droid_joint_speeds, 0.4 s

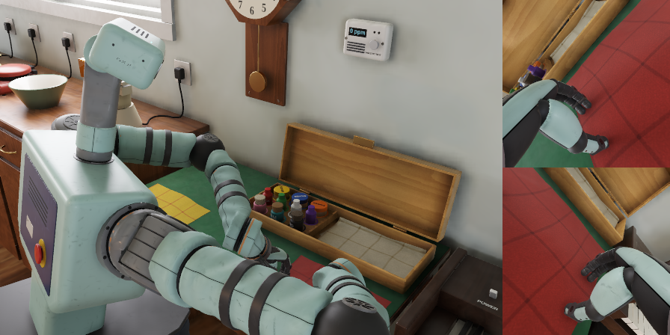R joints 56 94 -68 128 52 -45 74, 463 -307 14, 0 0 -100, 97 25 0, 45, tips 12 11 104, 18 69 105, 3 69 105. L joints 95 7 -87 98 92 -127 170, 414 -112 13, 0 0 -100, -97 -25 0, 46, tips 12 -10 104, 18 -69 105, 4 -69 105. Torso joints 155. Base. Camera -114 -783 733, 51 74 -45, 83 -56 0

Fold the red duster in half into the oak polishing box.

[0.00, -0.01, 0.00, -0.01, -0.01, 0.00, 0.00, 0.45, 0.000, 0.007, 0.000, 0.000, -0.007, 0.000, 0.000, -0.006, 0.000, -0.02, 0.00, -0.01, -0.01, -0.03, 0.01, -0.01, 0.44, 0.000, -0.006, 0.000, 0.000, 0.006, 0.000, -0.002, 0.005, 0.000, 0.000, 0.000, 0.000, 0.000]
